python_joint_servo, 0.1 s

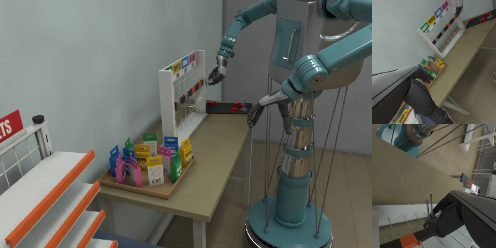R joints 43 67 -78 124 36 -47 -45, 383 -267 241, 62 -32 -71, -7 89 -46, 11, tips 16 29 124, 16 63 125, 6 45 63. L joints 33 91 -61 100 122 -35 -60, 358 441 286, 0 0 -100, -71 70 0, 96, tips 15 12 123, 21 -106 124, 4 -106 125. Torso joints 508. Base. Camera 751 1290 703, -13 -91 -40, -99 16 -4
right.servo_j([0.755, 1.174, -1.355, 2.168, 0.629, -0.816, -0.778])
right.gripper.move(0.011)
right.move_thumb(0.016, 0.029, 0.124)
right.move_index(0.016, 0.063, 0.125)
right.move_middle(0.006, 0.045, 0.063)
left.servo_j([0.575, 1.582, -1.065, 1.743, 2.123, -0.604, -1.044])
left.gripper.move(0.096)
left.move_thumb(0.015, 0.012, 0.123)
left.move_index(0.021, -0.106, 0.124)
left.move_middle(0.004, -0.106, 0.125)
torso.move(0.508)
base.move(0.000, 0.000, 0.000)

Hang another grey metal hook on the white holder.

right.servo_j([0.687, 1.148, -1.291, 2.182, 0.467, -0.784, -0.572])
right.gripper.move(0.000)
right.move_thumb(0.017, 0.041, 0.121)
right.move_index(0.017, 0.050, 0.121)
